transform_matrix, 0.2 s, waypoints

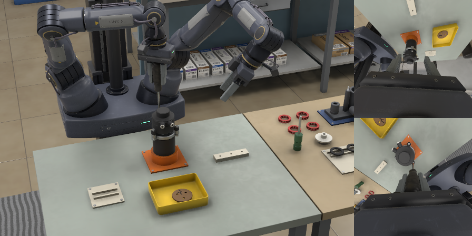R 363 66 285, 0 0 -100, -61 -79 -1, 29. L 485 250 270, -19 -54 -82, 94 -34 0, 61. Base. Camera 1968 -352 1146, -82 24 -52, 30 95 -2
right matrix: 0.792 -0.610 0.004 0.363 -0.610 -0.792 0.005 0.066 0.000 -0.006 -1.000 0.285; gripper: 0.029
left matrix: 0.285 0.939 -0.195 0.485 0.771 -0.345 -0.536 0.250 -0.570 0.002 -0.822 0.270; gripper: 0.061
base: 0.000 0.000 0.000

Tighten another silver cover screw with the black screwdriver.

right matrix: 0.421 -0.907 0.005 0.364 -0.907 -0.421 0.001 0.066 0.001 -0.005 -1.000 0.280; gripper: 0.019
left matrix: 0.284 0.939 -0.195 0.486 0.771 -0.345 -0.536 0.250 -0.570 0.002 -0.821 0.270
